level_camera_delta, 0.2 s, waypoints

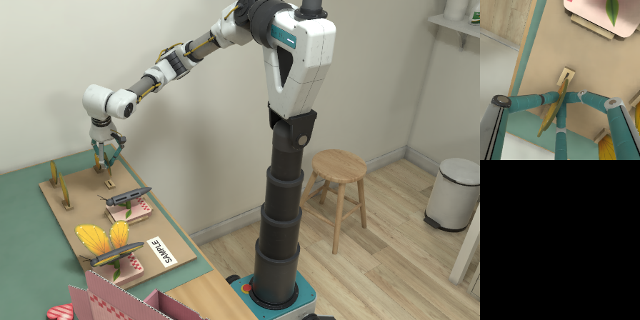R -422 918 1330, -8 97 24, -88 4 -48, 0, tips 0 -7 199, 4 4 199, -4 4 198. Base. Camera 1027, 2 55 83, 100 -4 0

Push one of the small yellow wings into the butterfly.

R506492495498518488523t500520492i478485489m521486490 B500500500
